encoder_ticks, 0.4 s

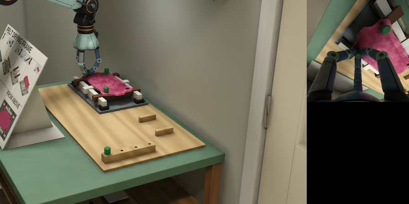R joints -17 61 48 -2 67 94, 652 197 82, 0 0 -100, 24 -97 0, 13, tips 0 -14 146, 13 7 146, -12 7 146. Torso joints 319. Base. Camera -61 -1477 732, 47 79 -39, 86 -51 3
1857,2738,2599,2030,2808,3113,13,0,-14,146,13,7,146,-12,7,146,319,0,0,2048

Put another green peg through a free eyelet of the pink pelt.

1857,2746,2600,2030,2800,3113,0,0,-7,142,3,1,141,-3,2,140,319,0,0,2048
